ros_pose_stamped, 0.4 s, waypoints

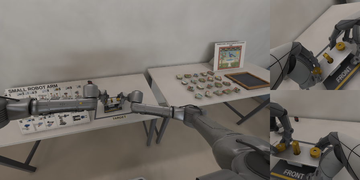R 687 12 31, 3 58 -81, 100 0 4, 64, tips 12 12 134, 25 92 136, 7 92 135, -11 43 70. L 681 110 73, 0 1 -100, -98 19 0, 15, tips 16 -34 133, 26 -66 135, 7 -65 134, -11 -45 62. Base. Camera 136 -16 638, 74 -15 -66, -20 -98 0
right_pose: {position: {x: 0.6871, y: 0.0117, z: 0.0308}, orientation: {x: -0.669, y: -0.678, z: -0.227, w: 0.202}}
right_gripper: {position: 0.0636}
right_thumb: {thumb_x: 0.0123, thumb_y: 0.0124, thumb_z: 0.1337}
right_index: {index_x: 0.0253, index_y: 0.0924, index_z: 0.1355}
right_middle: {middle_x: 0.0073, middle_y: 0.0920, middle_z: 0.1351}
right_ring: {ring_x: -0.0107, ring_y: 0.0433, ring_z: 0.0702}
left_pose: {position: {x: 0.6808, y: 0.1097, z: 0.0726}, orientation: {x: -0.638, y: 0.770, z: 0.004, w: 0.004}}
left_gripper: {position: 0.0154}
left_thumb: {thumb_x: 0.0159, thumb_y: -0.0340, thumb_z: 0.1333}
left_index: {index_x: 0.0257, index_y: -0.0664, index_z: 0.1353}
left_middle: {middle_x: 0.0068, middle_y: -0.0648, middle_z: 0.1338}
left_ring: {ring_x: -0.0106, ring_y: -0.0445, ring_z: 0.0621}
base: {forward: 0.0000, left: 0.0000, turn_left: 0.000}

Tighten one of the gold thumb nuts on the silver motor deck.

right_pose: {position: {x: 0.6868, y: 0.0116, z: 0.0226}, orientation: {x: -0.669, y: -0.678, z: -0.229, w: 0.198}}
right_gripper: {position: 0.0671}
right_thumb: {thumb_x: 0.0116, thumb_y: 0.0102, thumb_z: 0.1345}
right_index: {index_x: 0.0252, index_y: 0.0921, index_z: 0.1355}
right_middle: {middle_x: 0.0063, middle_y: 0.0919, middle_z: 0.1346}
right_ring: {ring_x: -0.0107, ring_y: 0.0432, ring_z: 0.0698}
left_pose: {position: {x: 0.6822, y: 0.1101, z: 0.0725}, orientation: {x: -0.395, y: 0.918, z: 0.000, w: 0.002}}
left_gripper: {position: 0.0004}
left_thumb: {thumb_x: 0.0198, thumb_y: -0.0724, thumb_z: 0.1155}
left_index: {index_x: 0.0225, index_y: -0.0446, index_z: 0.1263}
left_middle: {middle_x: 0.0058, middle_y: -0.0505, middle_z: 0.1270}
left_ring: {ring_x: -0.0106, ring_y: -0.0468, ring_z: 0.0604}
base: {forward: 0.0000, left: -0.0002, turn_left: 0.000}
